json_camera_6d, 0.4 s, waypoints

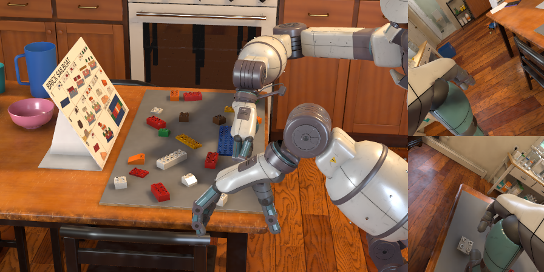R 117 74 1887, -1 89 45, -27 43 -86, 24, tips 24 27 133, 25 89 135, 8 54 93. L 67 173 1294, -1 89 45, 100 4 -5, 119, tips 21 13 152, 30 -130 154, 6 -130 154. Base. Camera 969, 1 -89 -45
{"right": {"position": [0.117, 0.074, 1.887], "rotation": [0.963, 0.133, -0.233, -0.268, 0.432, -0.861], "gripper": 0.024, "thumb": [0.024, 0.027, 0.133], "index": [0.025, 0.089, 0.135], "middle": [0.008, 0.054, 0.093]}, "left": {"position": [0.067, 0.173, 1.294], "rotation": [0.059, -0.452, 0.890, 0.998, 0.036, -0.048], "gripper": 0.119, "thumb": [0.021, 0.013, 0.152], "index": [0.030, -0.130, 0.154], "middle": [0.006, -0.130, 0.154]}, "base": [0.000, 0.000, 0.000]}

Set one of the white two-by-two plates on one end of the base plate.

{"right": {"position": [0.124, 0.113, 1.904], "rotation": [0.963, 0.131, -0.234, -0.268, 0.430, -0.862], "gripper": 0.024, "thumb": [0.024, 0.028, 0.133], "index": [0.025, 0.089, 0.135], "middle": [0.008, 0.054, 0.093]}, "left": {"position": [0.067, 0.173, 1.294], "rotation": [0.058, -0.452, 0.890, 0.998, 0.036, -0.047], "gripper": 0.119, "thumb": [0.021, 0.013, 0.152], "index": [0.030, -0.130, 0.154], "middle": [0.006, -0.130, 0.154]}, "base": [0.000, 0.000, 0.000]}
